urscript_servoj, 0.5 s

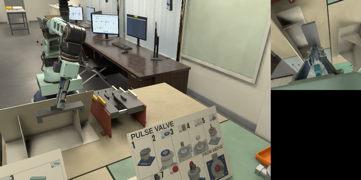R joints 4 45 11 46 -25 91 -87, 659 -79 1132, 0 -30 -95, 100 1 -1, 12. Torso joints 365. Base. Camera 1488 -197 1557, -79 44 -42, 48 87 2
servoj([0.0682, 0.7855, 0.1875, 0.8064, -0.4398, 1.5813, -1.5136])
rq_move(234)
set_torso([0.365])
set_base([0.000, 0.000, 0.0000])

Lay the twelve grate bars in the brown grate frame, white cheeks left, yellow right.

servoj([-0.0585, 0.6826, 0.1802, 0.7631, -0.4113, 1.7931, -1.3221])
rq_move(255)
